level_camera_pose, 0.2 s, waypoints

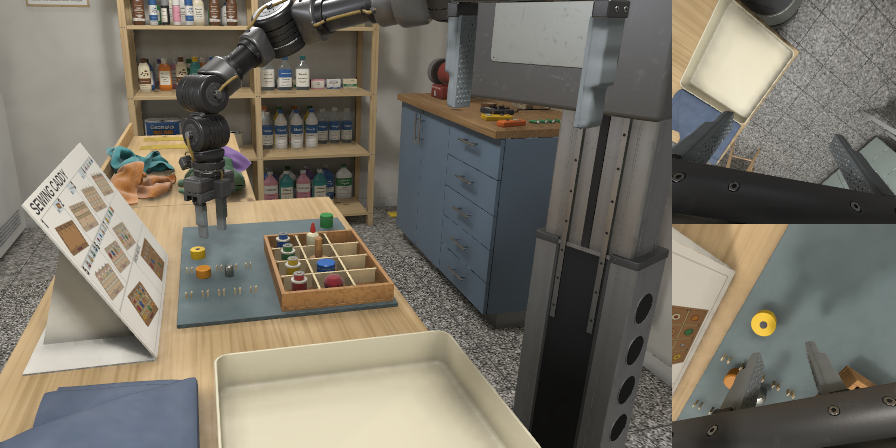R -263 429 1167, 0 100 -1, 49 0 87, 48. L 144 59 457, 0 100 0, 60 0 -80, 110. Base. Camera 505, 0 34 94, 100 -1 0
R434607542500600499549500587048 L536515364500600500560500420110 B500500500

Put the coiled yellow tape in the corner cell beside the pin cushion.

R427611541499600500549501587048
